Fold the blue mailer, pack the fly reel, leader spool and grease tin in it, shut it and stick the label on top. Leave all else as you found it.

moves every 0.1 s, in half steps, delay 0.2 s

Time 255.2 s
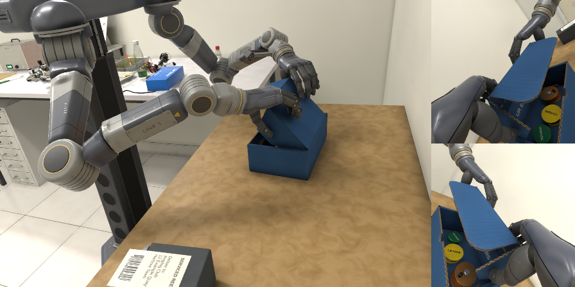C527 R528584437547587517579450535059t515510625i521586626m504584625r488581622l472583609e413578400 L548585476513586451483550585064t516493625i521413625m504413626r488413621l472411609e496589576

R490512506t501499500i500496500 L488512505
R491514504i500497500 L490512506i500501500
R493512505t502499500m500501500 L493512505t501500500
R494508503i500498500 L495506502i499501500
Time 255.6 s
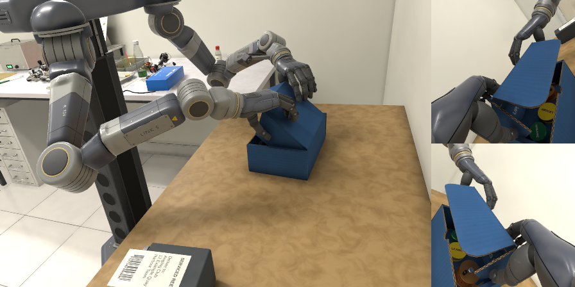C527 R526587438547586518579450535060t514509625i521585625m504584625r488579622l472581609e411580401 L546587477513586451483551585065t515493625i522413625m504413626r488413621l472411609e494591576

Rt502500500 Lt501499500
Rt502500500 L497500501
Li500502500
R500496500i500498500
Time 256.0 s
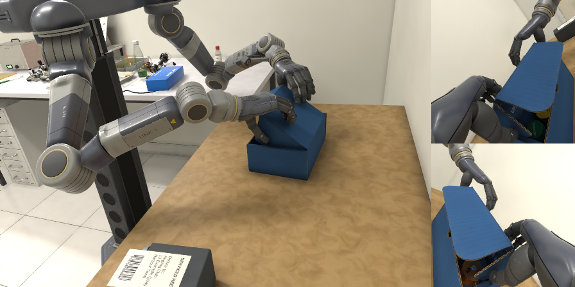C527 R526588439547586517579450535062t514508625i521585625m504584625r488579622l472581609e410581402 L545589477513586451483550585066t515494624i521413625m504413626r488413621l472411609e492592576

R498470495502506505500t502500500 Lt502498500
R496440491505512512500
R485418506508524523500i500502500m500502500r500508500l500506501e544462479 Lt502498500
R479418525513538535500l500508500e566450480
